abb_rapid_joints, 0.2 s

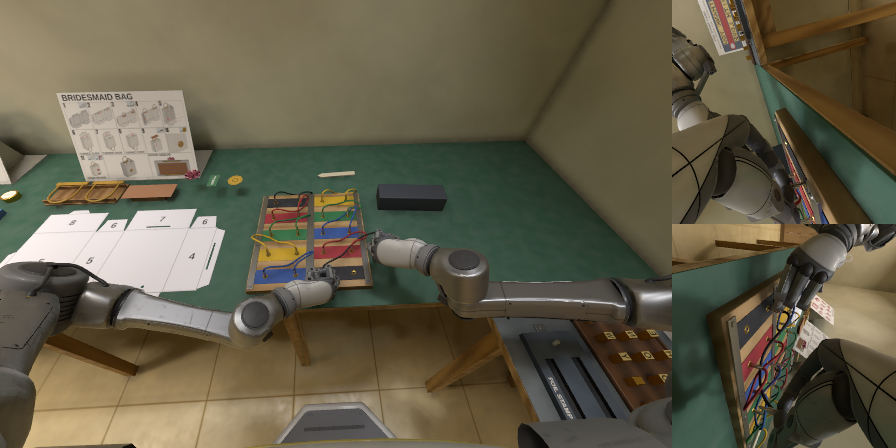R joints 35 65 -79 128 -31 -34 20, 535 -142 102, 87 -1 -49, 1 100 0, 0, tips 18 42 123, 20 57 124, 7 49 67, -11 47 61. L joints 46 47 -100 118 -51 -45 32, 487 15 44, 91 -14 -38, 15 99 0, 0, tips 18 -43 123, 19 -58 124, 7 -49 68, -11 -46 60. Torso joints 733. Base. Head -2 49. Camera 132 -4 629, 66 -3 -75, -4 -100 0
T_ROB_R: MoveAbsJ [35.2,64.7,-79.0,127.6,-30.7,-34.4,19.6], vmax, fine, tool0;
T_ROB_R: g_MoveTo 0.0;
T_ROB_R: Set_thumb [18.2,42.0,122.6];
T_ROB_R: Set_index [19.8,57.5,123.7];
T_ROB_R: Set_middle [7.0,49.1,67.4];
T_ROB_R: Set_ring [-10.6,46.6,60.6];
T_ROB_L: MoveAbsJ [45.9,47.1,-100.4,117.7,-50.8,-44.9,32.1], vmax, fine, tool0;
T_ROB_L: g_MoveTo 0.0;
T_ROB_L: Set_thumb [18.4,-43.5,123.1];
T_ROB_L: Set_index [19.3,-58.2,124.2];
T_ROB_L: Set_middle [7.2,-48.6,68.1];
T_ROB_L: Set_ring [-10.9,-46.3,60.0];
Set_torso [733.0];
Set_base [0.0,0.0,0.0];
Set_head [-2.3,48.6];

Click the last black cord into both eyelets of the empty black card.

T_ROB_R: MoveAbsJ [35.3,64.7,-79.0,127.6,-30.7,-34.4,19.6], vmax, fine, tool0;
T_ROB_R: g_MoveTo 0.6;
T_ROB_R: Set_thumb [19.2,52.3,117.9];
T_ROB_R: Set_index [21.5,47.7,118.0];
T_ROB_L: MoveAbsJ [45.5,46.8,-100.4,117.0,-51.2,-44.6,32.4], vmax, fine, tool0;
T_ROB_L: Set_thumb [22.4,-73.3,105.0];
T_ROB_L: Set_index [26.2,-30.2,103.2];
T_ROB_L: Set_middle [7.2,-48.7,68.2];
T_ROB_L: Set_ring [-10.8,-45.5,60.4];
Set_base [-0.1,0.0,0.0];
